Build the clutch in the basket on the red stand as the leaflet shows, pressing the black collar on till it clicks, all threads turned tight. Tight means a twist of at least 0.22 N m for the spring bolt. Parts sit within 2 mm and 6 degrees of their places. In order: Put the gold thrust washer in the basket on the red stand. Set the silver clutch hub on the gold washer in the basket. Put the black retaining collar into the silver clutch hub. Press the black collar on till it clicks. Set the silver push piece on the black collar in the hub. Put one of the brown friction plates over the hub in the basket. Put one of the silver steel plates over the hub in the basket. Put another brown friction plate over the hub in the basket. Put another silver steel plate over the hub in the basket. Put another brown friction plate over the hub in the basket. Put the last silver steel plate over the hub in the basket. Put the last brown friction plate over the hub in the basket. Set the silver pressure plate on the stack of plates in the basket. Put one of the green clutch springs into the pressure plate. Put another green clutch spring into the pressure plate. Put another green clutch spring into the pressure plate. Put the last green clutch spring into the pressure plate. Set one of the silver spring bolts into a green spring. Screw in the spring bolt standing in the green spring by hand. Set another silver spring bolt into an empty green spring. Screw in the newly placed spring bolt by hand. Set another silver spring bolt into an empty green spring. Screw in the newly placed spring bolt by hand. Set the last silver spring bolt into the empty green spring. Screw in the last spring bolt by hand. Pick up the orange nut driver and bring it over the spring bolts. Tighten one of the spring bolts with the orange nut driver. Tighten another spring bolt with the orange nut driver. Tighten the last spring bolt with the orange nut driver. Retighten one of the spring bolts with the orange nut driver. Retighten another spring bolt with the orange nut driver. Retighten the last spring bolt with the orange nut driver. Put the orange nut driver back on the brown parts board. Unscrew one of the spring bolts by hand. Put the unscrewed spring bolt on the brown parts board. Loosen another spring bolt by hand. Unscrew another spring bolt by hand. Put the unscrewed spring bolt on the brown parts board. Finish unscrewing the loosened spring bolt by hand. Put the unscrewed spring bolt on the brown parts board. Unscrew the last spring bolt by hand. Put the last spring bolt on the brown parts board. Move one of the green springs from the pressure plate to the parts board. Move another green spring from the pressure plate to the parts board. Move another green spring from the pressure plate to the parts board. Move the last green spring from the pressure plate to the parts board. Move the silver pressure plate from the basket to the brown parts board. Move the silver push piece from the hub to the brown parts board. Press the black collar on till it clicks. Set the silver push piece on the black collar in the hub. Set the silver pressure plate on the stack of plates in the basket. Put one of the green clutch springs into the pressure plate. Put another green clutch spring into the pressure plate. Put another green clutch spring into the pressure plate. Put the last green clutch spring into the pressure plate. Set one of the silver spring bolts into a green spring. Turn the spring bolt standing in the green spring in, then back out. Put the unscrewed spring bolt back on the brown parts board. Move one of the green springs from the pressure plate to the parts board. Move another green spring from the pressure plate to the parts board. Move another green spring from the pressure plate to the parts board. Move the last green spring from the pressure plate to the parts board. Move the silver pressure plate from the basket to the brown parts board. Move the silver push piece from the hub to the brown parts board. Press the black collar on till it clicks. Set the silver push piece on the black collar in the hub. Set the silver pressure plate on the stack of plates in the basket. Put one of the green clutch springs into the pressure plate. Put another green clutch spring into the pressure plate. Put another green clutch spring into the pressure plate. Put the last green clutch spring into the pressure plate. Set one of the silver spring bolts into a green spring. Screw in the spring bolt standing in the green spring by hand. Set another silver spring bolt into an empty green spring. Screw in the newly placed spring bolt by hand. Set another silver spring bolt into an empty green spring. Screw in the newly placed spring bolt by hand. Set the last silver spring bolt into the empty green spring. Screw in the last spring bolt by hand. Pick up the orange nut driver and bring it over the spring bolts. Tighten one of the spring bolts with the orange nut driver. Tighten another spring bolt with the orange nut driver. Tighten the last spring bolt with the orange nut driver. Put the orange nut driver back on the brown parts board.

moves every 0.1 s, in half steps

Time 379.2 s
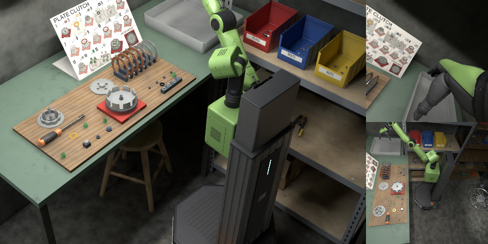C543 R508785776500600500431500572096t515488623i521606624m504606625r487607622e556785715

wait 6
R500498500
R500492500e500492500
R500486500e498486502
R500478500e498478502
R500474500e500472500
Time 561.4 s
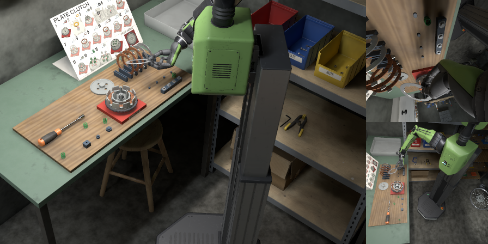C543 R480824694403500475512586451000t516540624i525550625m509552625r489543555e558740694

R474534431537502512500
R466530426536506506500
R461520420536512500500t503521491
R459512418534518496500
R464500422532524494500
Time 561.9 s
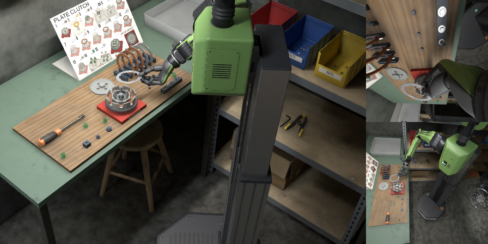C543 R470830675401503485506598480000t516540624i525550625m509552625r489543555e565749688

R472490427528528492500
R480484435523530489500
R485484443521532487500
R483484447519532485500
R483488451515530481500
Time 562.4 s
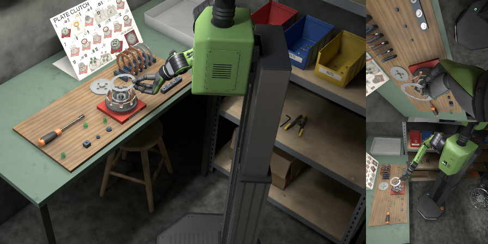C543 R465827660402514513514599497000t516540624i525550625m509552625r489543555e573768671

R483492455509526477500
R486498463503520480500t504521491i496490496m497489494
R488502473499514484500
R493504486499508490500
R498502494
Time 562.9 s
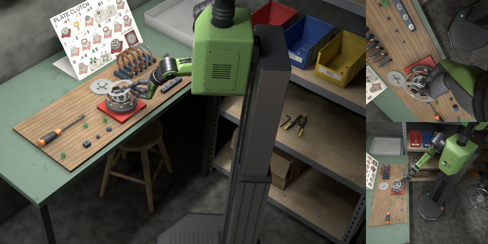C543 R462827654407527527527596496000t517540624i524551626m509551625r489543555e570785651

R502500500500500498500
R502500500
R500500500
hold
hold
R498508500
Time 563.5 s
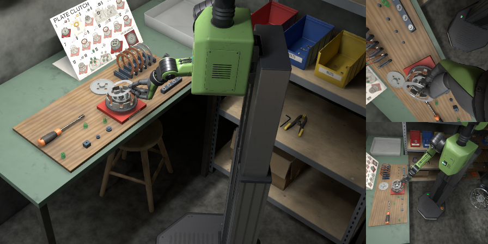C543 R463827653408527527528596496000t517540624i524551626m509551625r489543555e569785651

R496514498498502498500
R496518498
R498518498500502498500
R500516500500500498500
R502512500
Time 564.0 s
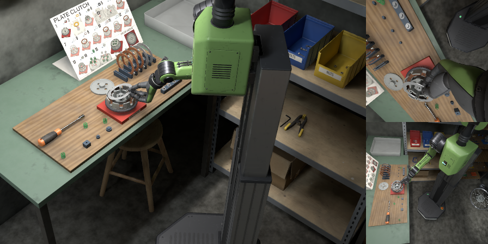C543 R462831653408529527529596495000t517540624i524551626m509551625r489543555e568787648

hold
Rt502516494i498492497m497491495
R500500498t501506498i499497499m499497499
Rt500499500i500501500m500501500
Rt500498500i500502500m501502500
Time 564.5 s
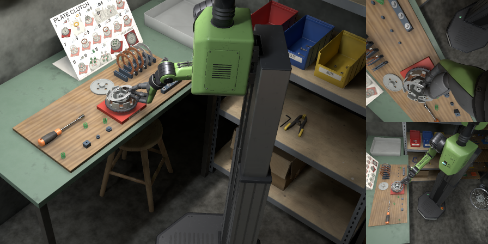C543 R462832653408529527529596495000t517538624i524553626m509552625r489543555e568787648

Rt500497500i500503500m501504500
Rt500496500i500504500m501504500
Rt499496500i500506499m500508500r500498504
Rt499499500i500504500m499508501r501497506
Ri500502500m497509502r501498507
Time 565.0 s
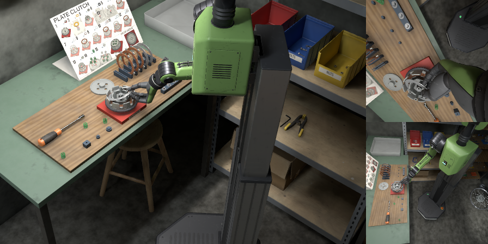C543 R462832653408529527529596495008t516534624i524559626m508555623r490541560e568787648

Rm498509503r500499506
Rm498510503r500500504
Rm498510503r500500503
R504502500m499510504
R534500492496500498500m499511504
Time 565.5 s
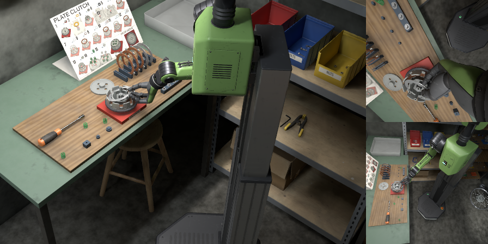C543 R463831652408529527529596495009t516535624i524559626m505558625r490541566e569787648

R563498484494498496500m500511504
R555484485m501501501
R534476492m502494499
R510482497m501493498
hold
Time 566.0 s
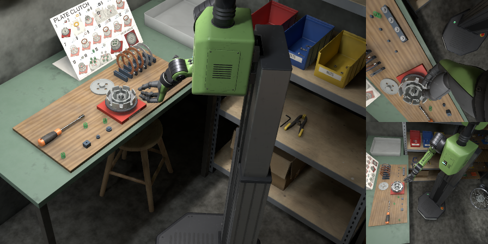C543 R473828650408532525531595493010t515535624i524559626m506560626r490541566e578780651

hold
hold
hold
R502502504498502502500t500498500i500502500m500502500
R505502510494506504500
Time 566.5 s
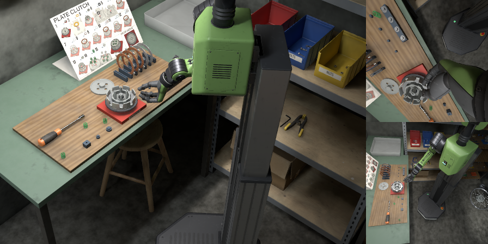C543 R473828651408531526530595492011t515534624i524560626m506560625r490541566e578780651

R507504518488512509500
R509506526483518513500
R512506533477520515500
R510506535473520516500
R506506536471520516500
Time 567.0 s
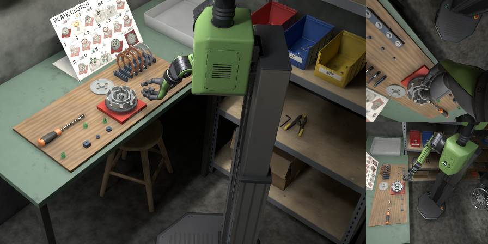C543 R475830658410526535515594470013t515533624i524561626m506561625r490541566e579771663

R502506536471520512500
R498506538470518510500
R496506536468518510500
R494506536466518508500
R490506537466516508500
